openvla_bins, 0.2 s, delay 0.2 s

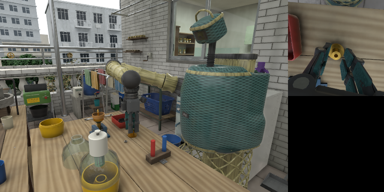R -58 150 802, 0 97 25, 38 23 -90, 34. Camera 390, 0 -97 -25

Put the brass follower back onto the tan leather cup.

128 128 128 128 128 128 77
